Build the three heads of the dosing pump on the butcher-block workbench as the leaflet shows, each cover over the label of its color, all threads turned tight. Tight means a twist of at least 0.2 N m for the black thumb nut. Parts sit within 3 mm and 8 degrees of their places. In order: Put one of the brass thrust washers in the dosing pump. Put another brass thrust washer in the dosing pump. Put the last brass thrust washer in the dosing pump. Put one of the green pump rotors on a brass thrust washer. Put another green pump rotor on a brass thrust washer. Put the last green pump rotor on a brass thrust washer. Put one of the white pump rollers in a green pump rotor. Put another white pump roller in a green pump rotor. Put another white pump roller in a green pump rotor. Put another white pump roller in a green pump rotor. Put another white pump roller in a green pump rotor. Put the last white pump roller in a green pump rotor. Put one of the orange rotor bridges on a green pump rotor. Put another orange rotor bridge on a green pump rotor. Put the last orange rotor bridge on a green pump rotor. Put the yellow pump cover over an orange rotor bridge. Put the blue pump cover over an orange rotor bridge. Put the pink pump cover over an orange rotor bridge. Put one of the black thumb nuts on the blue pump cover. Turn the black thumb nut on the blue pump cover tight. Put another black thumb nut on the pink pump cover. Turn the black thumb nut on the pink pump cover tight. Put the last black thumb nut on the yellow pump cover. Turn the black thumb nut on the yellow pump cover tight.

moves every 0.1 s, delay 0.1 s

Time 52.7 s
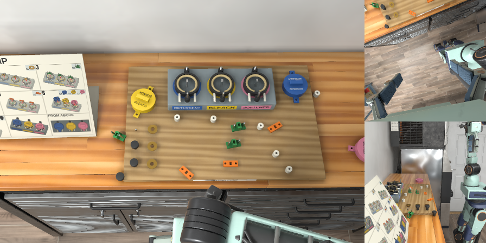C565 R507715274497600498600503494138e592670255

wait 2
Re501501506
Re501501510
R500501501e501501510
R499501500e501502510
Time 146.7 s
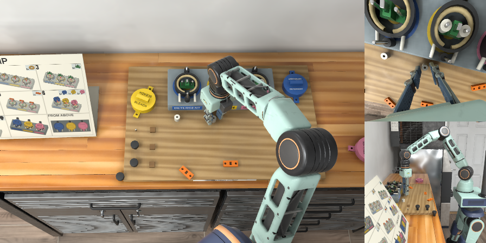C565 R529794390497600499587503549030e563685318

hold
R500499500
R500491500
R500482500
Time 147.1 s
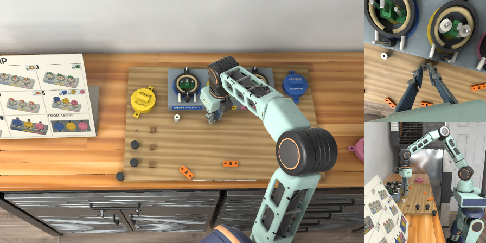C565 R529794390497600499587503549018e563685318

R500477501500499500500
R499475503500497500500
R497477506499493499500
R493480510499488499500
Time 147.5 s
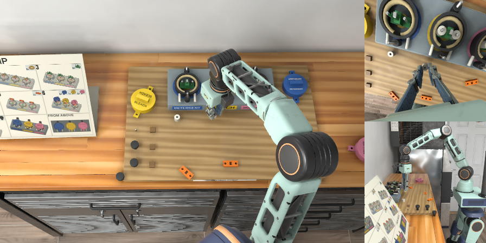C565 R529785390497600500586503551018e562683315

R487482519500479500500e504511517
R483483527500470500500
R481486530500467500500
R480488530500467500500
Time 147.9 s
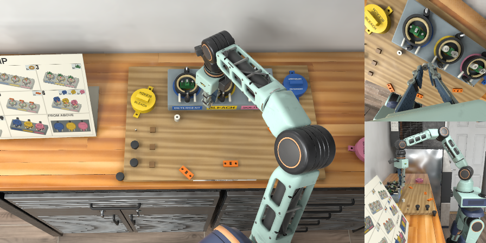C565 R524776398498600498566503575018e563687322

R480488530501466500500
R481489529501467501500
R484493524501473500500
R488498518501480500500
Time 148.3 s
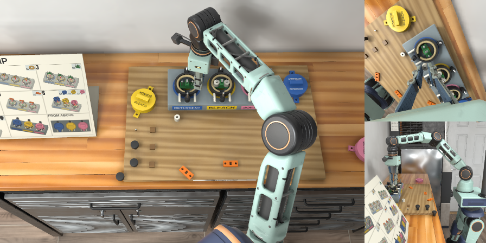C565 R516771411497600498520503598018e559698335

R493505510501489500500
R497511504500495500500
R499508501
hold
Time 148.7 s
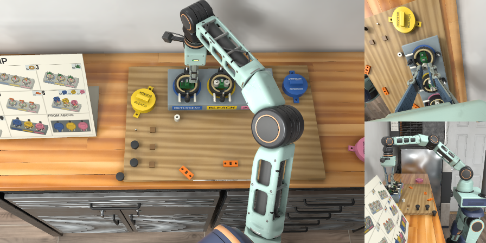C565 R512773416498600498500502600018e555703340

hold
hold
hold
R501501500
R501502499
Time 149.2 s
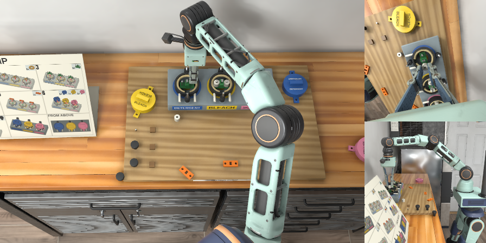C565 R512774416498600498500502600018e555703340

R500504499
R500506500
R500508501
R500509500
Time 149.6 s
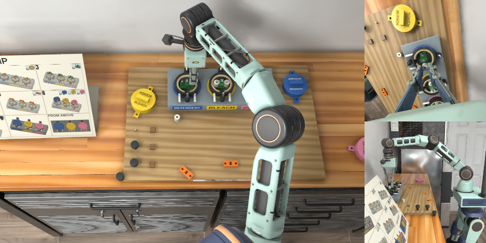C565 R513775416498600498500502600018e556703340

R500510500
R500510500
R500508500
R500505500
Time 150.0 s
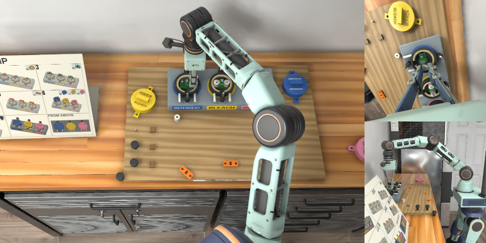C565 R512780416498600498500502600018e556704341

hold
R500501500
hold
hold
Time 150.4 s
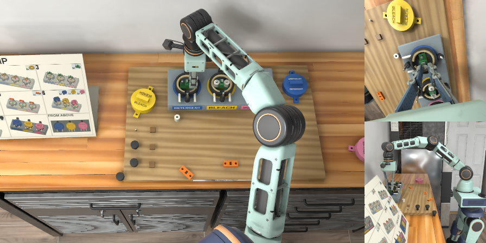C565 R513781416498600498500502600018e556704341

R500500500500500500512
hold
hold
R500499500
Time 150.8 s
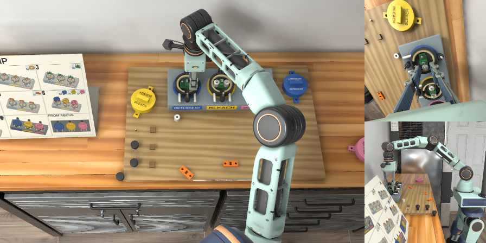C565 R513781416498600498500502600030e556704341

R500491500
R500482500e500498498
R499476499500498500500e499498498
R499477497500495500500
